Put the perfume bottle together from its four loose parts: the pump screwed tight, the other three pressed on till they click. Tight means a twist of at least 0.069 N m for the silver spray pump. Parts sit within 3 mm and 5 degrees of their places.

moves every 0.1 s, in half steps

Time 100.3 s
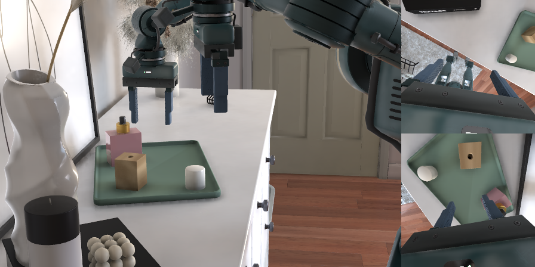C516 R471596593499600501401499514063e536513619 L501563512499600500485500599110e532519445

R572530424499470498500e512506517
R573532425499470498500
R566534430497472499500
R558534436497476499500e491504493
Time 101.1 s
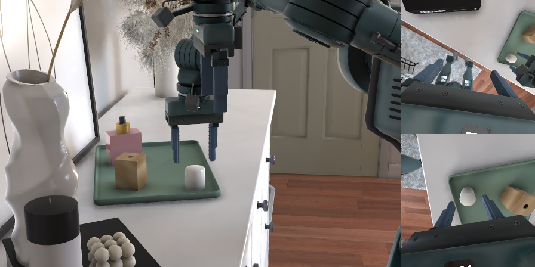C516 R492609571499600500402499482063e535515620 L501563512499600500485500599110e532519445

hold
hold
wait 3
R500508504
R501520508499500498500
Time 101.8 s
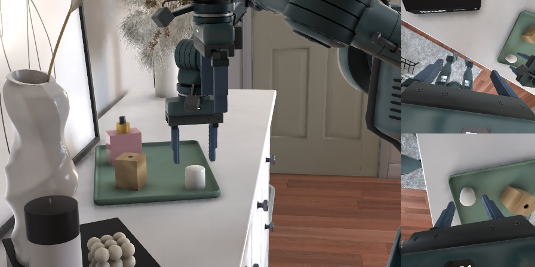C516 R492610572499600500402499483063e535516620 L501563512499600500485500599110e532519444

R501534508
R501540506500500500485
R501536502
R500524500
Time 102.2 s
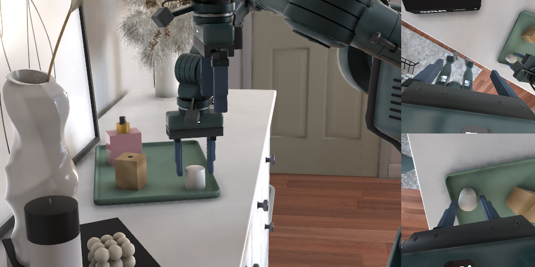C516 R492618573500600500402500483049e532519619 L501563512499600500485500599110e532519444

R500512500
hold
hold
R500500500500498500460
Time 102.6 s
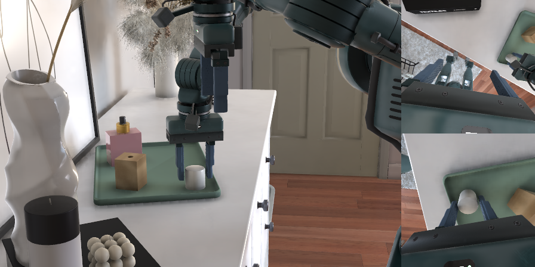C516 R492619573500600500402500483048e531519619 L501563512499600500485500599110e532519444

R500500500500498500460
R500500500500500500460
R500500500500500500490
R500500500500500500490
R500500500500500500490
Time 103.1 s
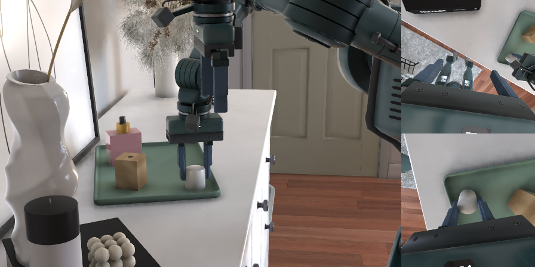C516 R492619573500600500402500482040e531519619 L501563512499600500485500599110e532519445

hold
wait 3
R498486501
R494468507
R480452519
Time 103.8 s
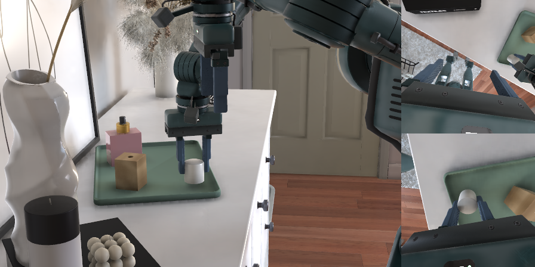C516 R491615574500600500402500482040e533518620 L501563512499600500485500599110e532519445

R464444537
R448446552
R438452564502502499500
R433456568
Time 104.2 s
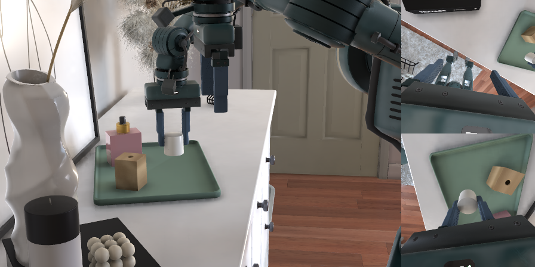C516 R479603586500600500402500482040e537518624 L501563512499600500485500599110e532519444

R433456568
R434456570
R436456569
R435458567
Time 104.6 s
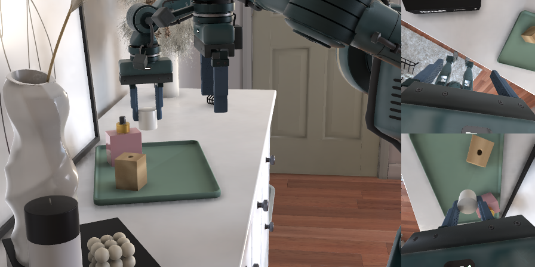C516 R465593601500600499402500482040e535520623 L501563512499600500485500599110e532519444

R434458565
R441466560502500499500
R450476550
R466494536
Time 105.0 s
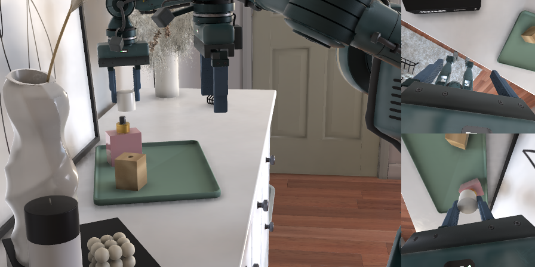C516 R452587613501600500402501482040e527523617 L501563512499600500485500599110e532519444

R481508521
R491510510
hold
hold
hold
